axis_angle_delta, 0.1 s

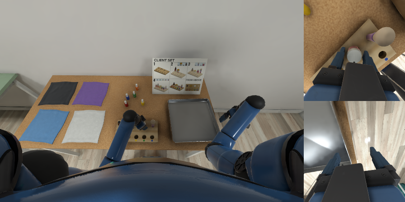R 394 -512 117, 0 0 -100, 0 -100 0, 94. L 387 63 51, 16 -23 -96, -82 -57 0, 57. Base. Head 0 58. Camera 99 0 827, 53 0 -85, 0 -100 0

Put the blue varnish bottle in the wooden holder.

right position: 0.0 0.0 0.0
left position: 0.0 0.0 1.2
base: 0.0 0.0 0.0
head: -0.1 0.0
